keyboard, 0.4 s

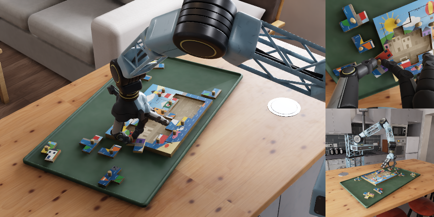R -128 1083 1368, -3 99 15, 78 -7 62, 9, tips 0 -20 176, 30 116 164, 0 13 178, -30 120 162. Base. Camera 1160, -1 58 81, 100 3 0

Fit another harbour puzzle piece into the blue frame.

> d29 w52 q28 x4
